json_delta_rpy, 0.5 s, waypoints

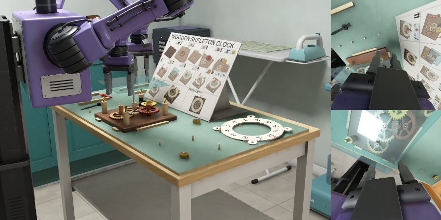R 262 3 138, -1 -2 -100, 78 -63 0, 67. L 417 213 142, 3 2 -100, 97 -26 2, 32. Base. Camera -138 -1334 501, 37 88 -30, 92 -40 -2

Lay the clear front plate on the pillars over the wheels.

{"right": {"position": {"x": 7.0, "y": -31.3, "z": -5.2}, "rotation": {"roll": 0.8, "pitch": -1.2, "yaw": 5.7}, "grip": 0.69}, "left": {"position": {"x": -23.1, "y": -30.7, "z": -8.1}, "rotation": {"roll": -1.4, "pitch": 1.2, "yaw": 5.3}, "grip": 0.33}, "base": {"forward": -0.2, "left": 0.0, "turn_left": 0.0}}
